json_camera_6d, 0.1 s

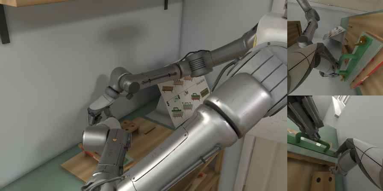R -180 139 1183, -2 90 44, -88 19 -43, 24, tips 14 23 134, 16 79 136, 7 47 80, -11 43 71. L -148 151 1082, -44 30 85, -69 49 -53, 0, tips 18 -45 134, 18 -57 136, 7 -47 75, -11 -44 67. Camera 759, 2 -90 -44
{"right": {"position": [-0.180, 0.139, 1.183], "rotation": [0.473, 0.391, -0.790, -0.881, 0.194, -0.432], "gripper": 0.024, "thumb": [0.014, 0.023, 0.134], "index": [0.016, 0.079, 0.136], "middle": [0.007, 0.047, 0.080], "ring": [-0.011, 0.043, 0.071]}, "left": {"position": [-0.148, 0.151, 1.082], "rotation": [0.578, 0.816, 0.012, -0.687, 0.494, -0.532], "gripper": 0.000, "thumb": [0.018, -0.045, 0.134], "index": [0.018, -0.057, 0.136], "middle": [0.007, -0.047, 0.075], "ring": [-0.011, -0.044, 0.067]}}

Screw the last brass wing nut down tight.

{"right": {"position": [-0.181, 0.131, 1.180], "rotation": [0.473, 0.389, -0.791, -0.881, 0.195, -0.431], "gripper": 0.024, "thumb": [0.014, 0.023, 0.134], "index": [0.016, 0.080, 0.136], "middle": [0.007, 0.047, 0.080], "ring": [-0.011, 0.043, 0.071]}, "left": {"position": [-0.148, 0.167, 1.090], "rotation": [0.589, 0.808, -0.006, -0.683, 0.494, -0.538], "gripper": 0.000, "thumb": [0.019, -0.052, 0.132], "index": [0.020, -0.046, 0.132], "middle": [0.007, -0.047, 0.076], "ring": [-0.011, -0.044, 0.067]}}
